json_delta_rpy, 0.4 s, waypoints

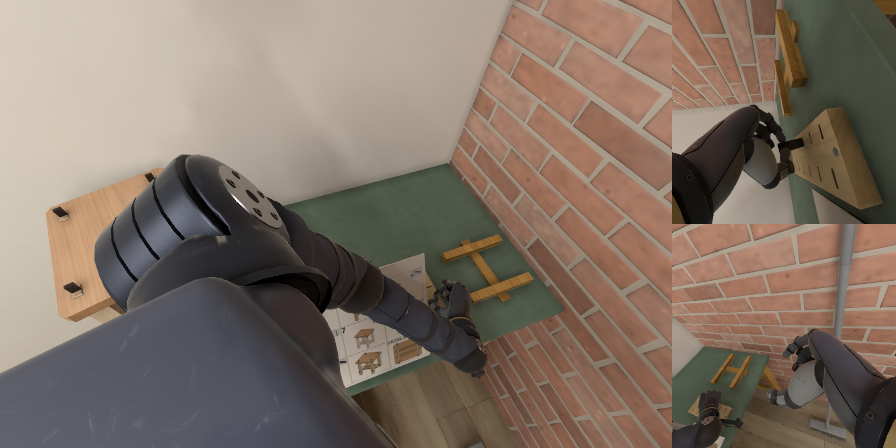R 476 -212 380, 16 74 -65, 98 -22 0, 37, tips 15 11 124, 15 82 126, 6 44 74, -10 41 66, -21 39 60. L 502 220 49, -4 79 -61, -99 -13 -11, 4, tips 17 -33 107, 18 -59 109, 6 -44 67, -10 -41 60, -22 -40 54. Base. Head 58 54. Camera 88 62 846, 31 50 -81, 85 -52 0

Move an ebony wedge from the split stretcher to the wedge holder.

{"right": {"position": {"x": 0.2, "y": 0.1, "z": -0.1}, "grip": 0.38, "thumb": {"thumb_x": 0.2, "thumb_y": -0.4, "thumb_z": 0.0}, "index": {"index_x": 0.0, "index_y": -0.2, "index_z": 0.0}, "middle": {"middle_x": 0.0, "middle_y": 0.2, "middle_z": -0.7}, "ring": {"ring_x": 0.0, "ring_y": 0.1, "ring_z": 0.0}, "little": {"little_x": 0.2, "little_y": -0.1, "little_z": 0.0}}, "left": {"position": {"x": 3.4, "y": -0.2, "z": -8.6}, "rotation": {"roll": 1.4, "pitch": 6.4, "yaw": 0.1}, "grip": 0.00, "thumb": {"thumb_x": 0.2, "thumb_y": -2.0, "thumb_z": -1.2}, "index": {"index_x": 0.4, "index_y": 3.9, "index_z": -1.7}, "middle": {"middle_x": 0.0, "middle_y": 0.3, "middle_z": -0.1}, "ring": {"ring_x": -0.9, "ring_y": -0.7, "ring_z": -0.7}, "little": {"little_x": 0.2, "little_y": 0.0, "little_z": 0.1}}, "base": {"forward": -0.1, "left": 0.0, "turn_left": 0.0}, "head": {"pan": -0.2, "tilt": 0.0}}
